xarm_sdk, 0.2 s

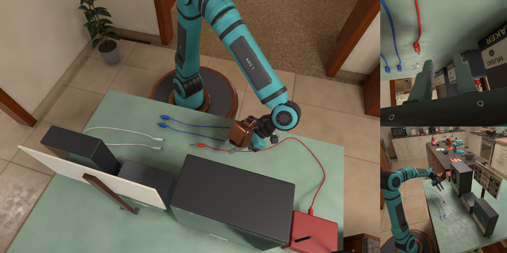R 504 326 88, 37 -64 -67, 87 49 1, 28. Camera 903 339 881, -47 -20 -86, -31 95 -4
arm.set_servo_cartesian([503.7, 325.8, 87.9, 179.5, 47.9, 119.2])
arm.set_gripper_position(219)

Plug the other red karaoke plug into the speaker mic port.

arm.set_servo_cartesian([486.0, 265.2, 67.7, 180.1, 49.7, 107.9])
